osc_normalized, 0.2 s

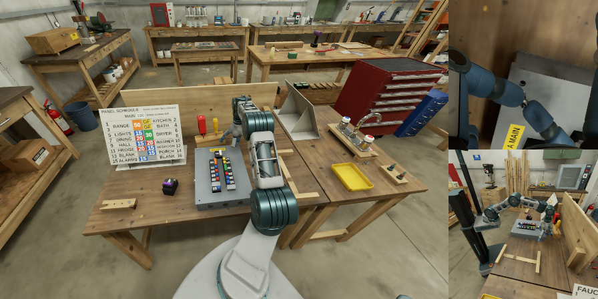R 559 -411 87, 0 0 -100, -51 86 1, 6, tips 0 -12 127, 103 0 153, 0 13 127, -103 0 154. Base. Head -38 43. Camera 6 112 753, 58 -45 -68, -61 -79 0

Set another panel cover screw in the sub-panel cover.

[-0.005, 0.002, -0.019, 0.000, 0.000, 0.000, 1.00, 0.000, 0.000, 0.000, 0.000, 0.000, 0.000, 0.000, 0.000, 0.000, 0.000, 0.000, 0.000, 0.000, 0.000, 0.000, 0.000, 0.000]
